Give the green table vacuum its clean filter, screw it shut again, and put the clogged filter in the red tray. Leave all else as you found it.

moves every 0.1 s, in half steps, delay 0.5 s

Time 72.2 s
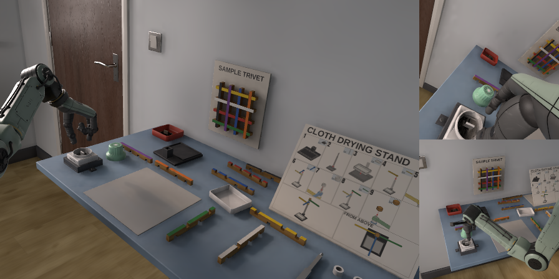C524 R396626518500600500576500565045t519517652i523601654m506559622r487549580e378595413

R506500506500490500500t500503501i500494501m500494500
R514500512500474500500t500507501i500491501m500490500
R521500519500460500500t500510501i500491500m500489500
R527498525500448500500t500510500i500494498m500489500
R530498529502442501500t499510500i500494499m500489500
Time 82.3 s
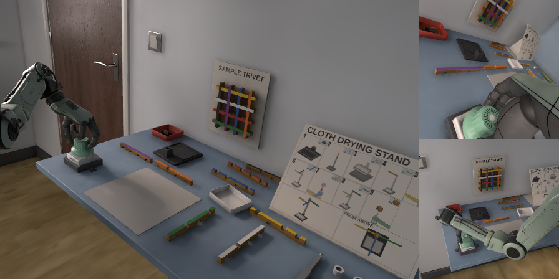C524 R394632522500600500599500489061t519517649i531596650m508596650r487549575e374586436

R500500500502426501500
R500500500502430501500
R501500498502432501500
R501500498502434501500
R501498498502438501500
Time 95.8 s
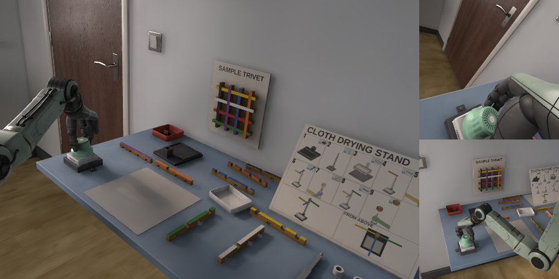C524 R395632521500600500501500600059t520517648i531595650m509595650r487549579e383595410

R502498501499422502500
R502500501499418502500
R500500500499414502500
R500498500497416501500t500503500i500497500m500496500
R499498502497422501500t500505500i500495500m500495500
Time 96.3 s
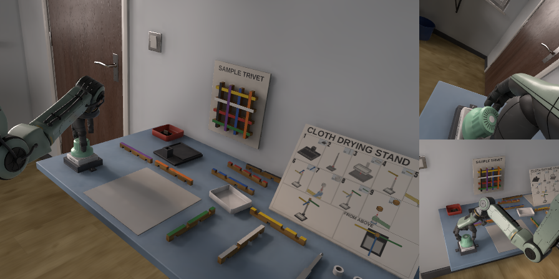C524 R394632521500600500441500581059t520517648i531595650m509595650r487549579e390592422

R497498501497444501500i500495500m500495500
R498496499498476499500t500504500i500495500m500495500
R499498497500494500500t500499500i500495500m500495500
Ri500499500m500499500
R500500500498512499500t501513498i500495499m499496498r500500499
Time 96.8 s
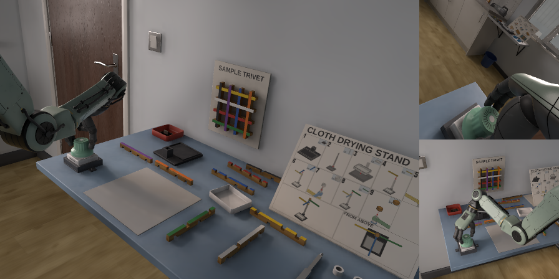C524 R395632521500600500401500515055t520518648i531593650m509592650r487549579e397581443

R502500501498530499500t502527495i499490498m499491497r500500496
R500500500500552500500t503535491i498485496m499486495
R498500499500574500500t503532492r500500496
R499500497500586500500t503533491i498483496m500484495r500500497
R498500499500586500500r500500497
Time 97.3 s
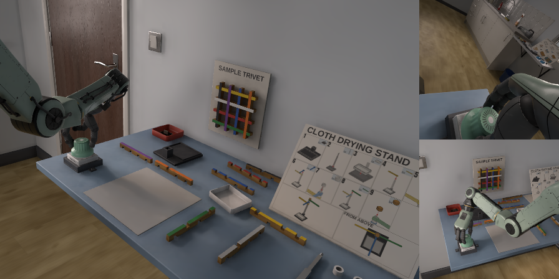C524 R394632521500600500400500498050t520519649i531588650m508587650r487549579e398579445

R498502499503584499500r500501497
R498502499503578499500
R498500499500572500500r500501497
R498500499500570500500
R498502499501568498500r500501497
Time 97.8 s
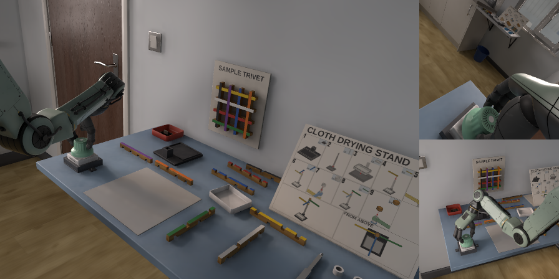C524 R395632521500600499417501556045t519523648i531587650m508587649r487549573e392589428

R498500499501564498500
R498500499501562498500
R498500499501562498500
R498500499498560499500
R497500501498560499500
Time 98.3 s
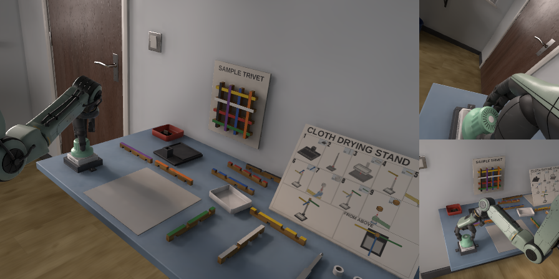C524 R395632521499600499475501597045t519523648i531587650m508587649r487550569e385595412

R497500501499562497500t505533491r499501500
R498500499499564497500
R500500500500564500500
R499500502498568499500
R499500502498572499500
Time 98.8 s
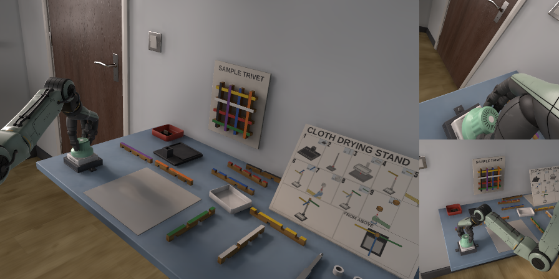C524 R395633521499600500533501594045t519523648i531587650m508587649r487551568e381595409

R497500501498576499500
R499500502498582499500
R499500502498582499500t503527494i498486497m500487496
R499500502498558499500t501510498i499495499m500495499
R499500502497530501500t500499500i500501500m500500501
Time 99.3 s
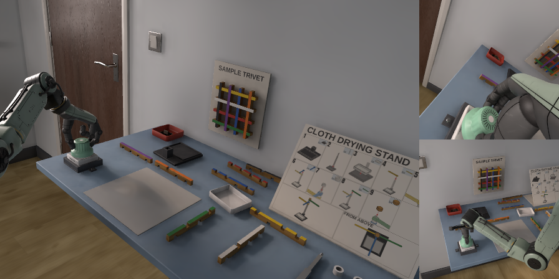C524 R395633521500600500582500557045t520523648i531587650m508587649r486552568e377593418

R499500502497512501500m500501500
Rt501500500
R497500501t501500500i500501500m500501499
Rt501498500i500502500m500502500
Rt501494500i500506500m500506500r500499503
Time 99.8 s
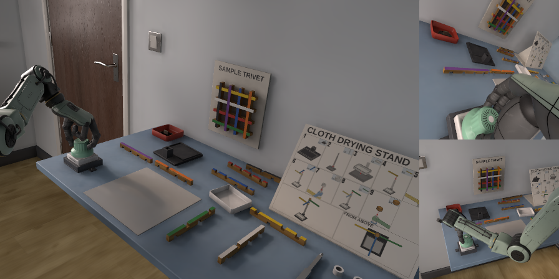C524 R395633521500600501600500496046t519522648i531588650m508587650r486552568e374588434

Rt500496500i499507500m500506500r501498507
R501500498500496500500i500504500m500504500r501497508
R500500500500466500500t500501500i500499500m500501500r500498507
R500500500500434500500i500498500m500499500r500499505
R501500498500420500500
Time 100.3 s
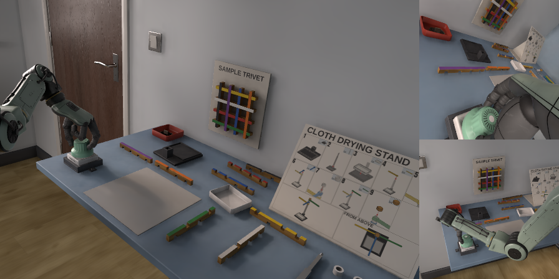C524 R394633521500600500600500493052t519520648i531591650m508591650r486552568e374587435

R502498497502418501500
R501500498502422501500r500500501
R500500500502426501500
R500500500502430501500
R500500500502434501500
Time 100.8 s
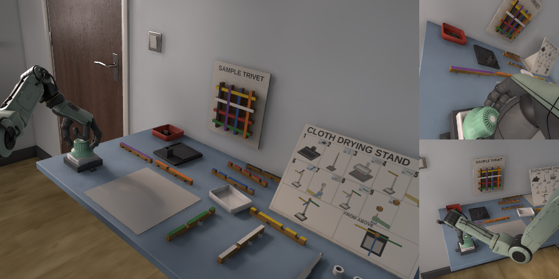C524 R394633522500600499596501526058t520517648i531595650m508595650r486548578e376592424

R500500500502438501500
R501498498502438501500
R503500499502438501500
R502500501502440501500
R501500503502440501500
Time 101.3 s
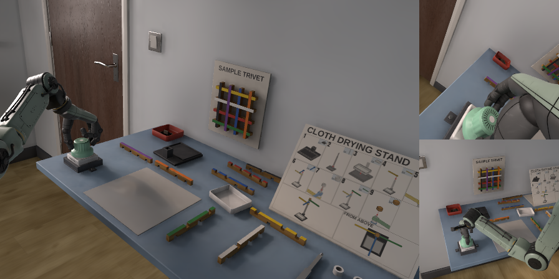C524 R394633521500600499556501583058t520518648i531595650m508595650r487548580e380595410

R500500500501438503500
R500500500499436502500
R500500500499432502500
R500498500499428502500
R502498501499424502500
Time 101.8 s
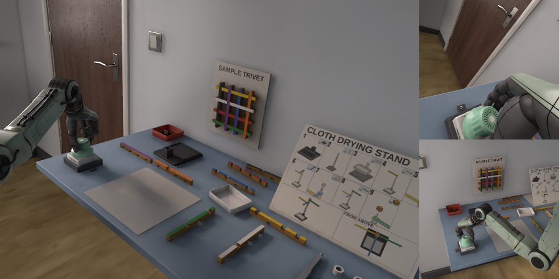C524 R394633521500600499500501600058t520518648i531595650m508595650r487548580e383595410

R502500501499422502500
R500500500499418502500
R500498500499414502500
R500498500499418502500t500504500i500496500m500496500
R500498500497426501500t500505500i500495500m500495500
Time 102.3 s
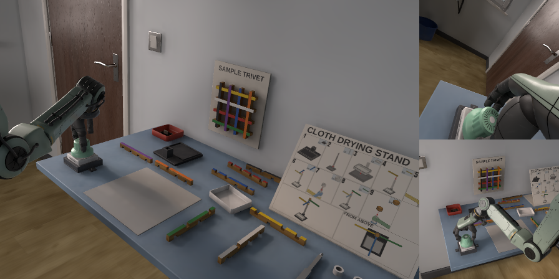C524 R394633521500600500439500579058t520518648i531595650m508595650r487548580e390591423

R500498500497450501500i500495500m500495500
R500498500498480499500t500499500i500495500m500495500
R498498499498496499500i500495500m500495500
Ri500501500m500499500
R501500498500514500500t500511499i500498499m500498499r500500499
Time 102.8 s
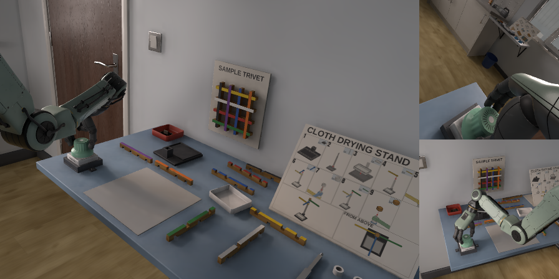C524 R394633521500600501401499514054t520519648i531592650m508593650r487548580e397581443

R503502499500534500500t501524496i499491498m500493498r500500497
R500502500500558500500t503533492i498484496m500486495r500500496
R498502499500578500500i498484497m499485495r500500496
R498502499500586500500t503532492i498482496m499483495r500500497
R498502499500586500500r500500497
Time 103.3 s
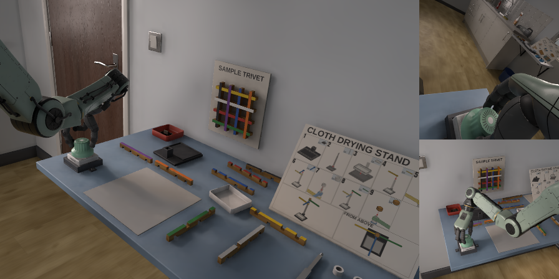C524 R394632522500600500400500500050t520518648i531588650m508587650r487548580e398580445

R498502499501582498500m500484495r500501497
R498502499501576498500i498484496r500501497
R499502497500572500500t505533491r500501497
R499502497500570500500
R498502499501568498500r500501497
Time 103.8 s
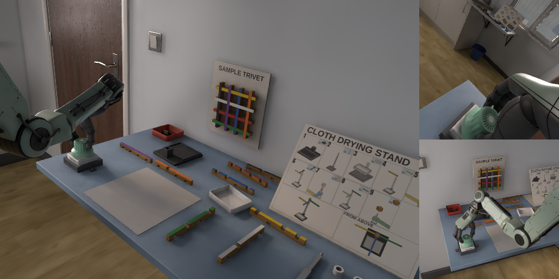C524 R395633522500600499420500560045t519523648i531587649m507586649r487548574e392590426

R498502499501564498500
R498502499501562498500
R498502499499560497500r500502499
R498502499498560499500
R498502499500562500500
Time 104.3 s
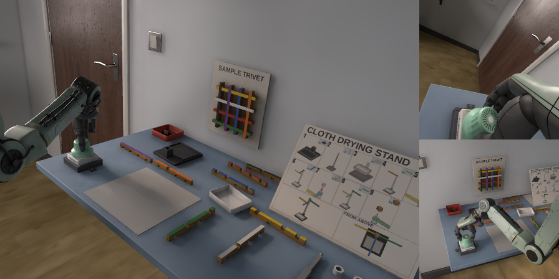C524 R395633522499600499478500598045t519523648i531587649m508586649r487550570e384595411

R498502499500562500500
R497502501498564499500
R497502501498566499500
R497502501498570499500
R497502501498572499500
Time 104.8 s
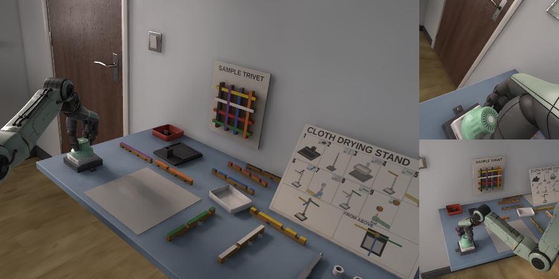C524 R395633521499600500536500593045t519523648i531587649m508586649r486552567e380596408

R497502501498576499500
R497502501498582499500
R496502502496580500500t503523495i499488498m500489497
R496500502496554500500t501507499i500496499m500497499
R499500502498526499500t500499500i500501500m500499500
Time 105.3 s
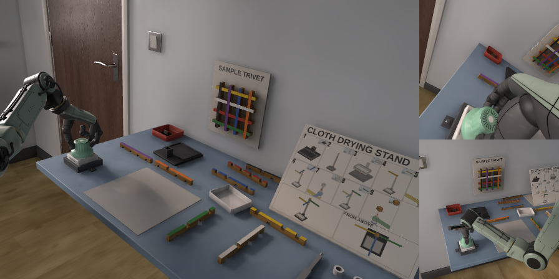C524 R395633521499600501584500554045t520523648i531587649m508586649r486552567e377593418

Rm500500499
Rt501500500m500500499
Rt501500500i500501500m500501500
Rt501497500i500503500m500502500
Rt501494500i499507500m500506500r500498504
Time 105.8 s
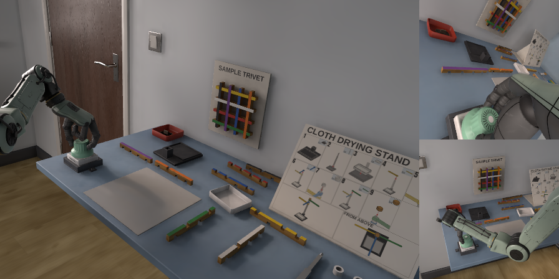C524 R395633521500600500600500494047t519522648i531588650m508588650r486552567e374587434

Rt500496500m500507500r500499506
R500500500500492500500t500499500i500502500m500504500r500499506
R500500500499460502500r500499506
R498500499499430502500t500501500r500498505
R499500497502420501500r500498505
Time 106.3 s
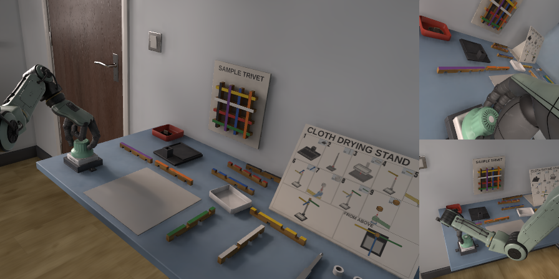C524 R395633521500600500600500493055t520518648i531593650m508591649r487551568e374587435

R501500498503420499500
R501500498502422501500
R500500500502426501500
R500500500502430501500
R501498498502434501500
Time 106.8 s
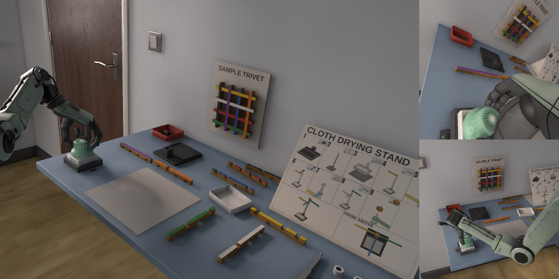C524 R394633521499600499593501536059t520517648i531595650m508595649r487549578e376592423

R501498498502438501500
R500500500502440501500
R501500503502438501500
R502500501502438501500
R502500501501440503500
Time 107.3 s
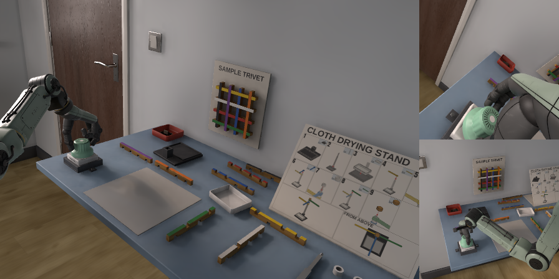C524 R394633521500600499549501587059t520517648i531595650m508595649r487548579e380595410

R500500500501440503500
R500498500501436503500
R500500500499432502500
R502500501500428500500
R502500501499424502500
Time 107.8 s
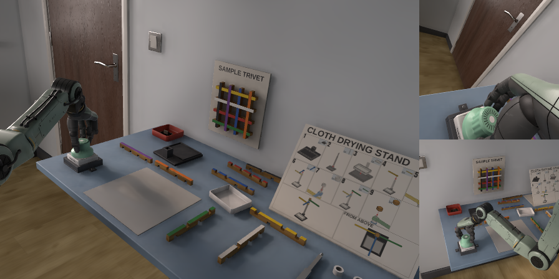C524 R395633521500600499492501600059t520517648i531595650m508595649r487548579e383595410

R500498500499420502500
R500498500499416502500
R500498500497414501500t500501500i500499500
R500498500497418501500t500505500i500495500m500496500
R500498500497428501500
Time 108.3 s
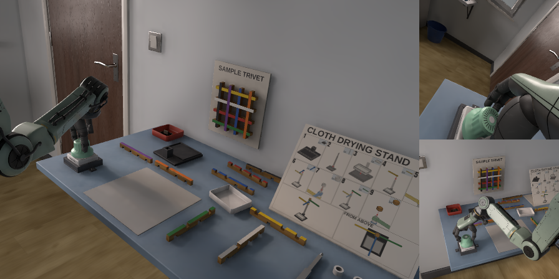C524 R395633521500600500432500573059t520517648i531595650m508595649r487548579e390591423

R500498500497456501500t500505500i500495500m500496500
Rt500499500i500496500m500496500
Ri500496500m500496500
R499500497500502500500i500501500m500496501
R500500500500518500500m500496501
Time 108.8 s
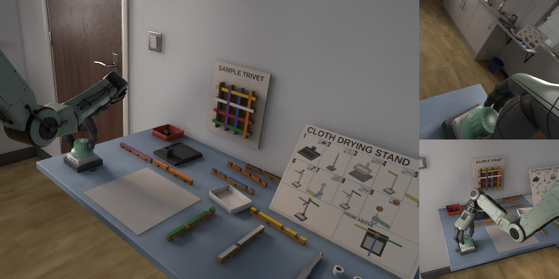C524 R395633521500600500400500505052t520520648i531591650m508592649r487548579e397581444

R500502500498538499500m500496500
R500502500498560499500t500511499i499494499m500496498r500500499
R501500498500580500500t502524496i499487498m500491497r500500497
R501500498503586499500t503535492i498483497m500486495r500500496
R499500497501584498500m500485495r500500496
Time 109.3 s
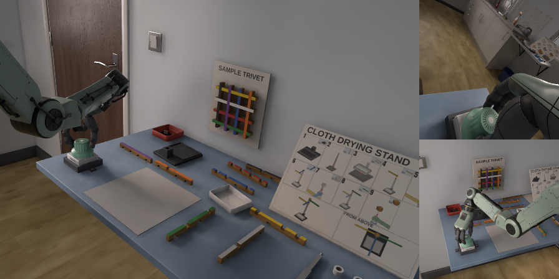C524 R394633521499600500400499504050t520519649i531589650m508587650r487548579e398580444

R498500499500582500500t504534491i498483496m499483494r500500497
R498502499501578498500r500500497
R498502499501572498500r500501497
R498500499501568498500
R498500499501566498500m500483495r500501497
